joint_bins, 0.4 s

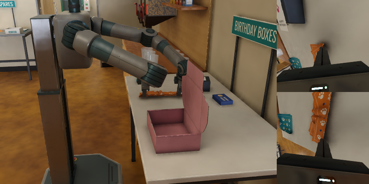R joints 68 29 -100 120 57 -51 100, 443 46 827, 3 53 -85, -4 -85 -53, 2. L joints 80 -7 -112 55 79 -96 62, 666 34 826, 2 53 -85, -4 -84 -53, 2. Torso joints 744. Base. Camera 254 -1580 1474, 9 93 -36, 100 -10 -1

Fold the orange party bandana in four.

128 128 128 128 128 128 127 10 128 128 128 128 128 128 128 9 128 128 128 128
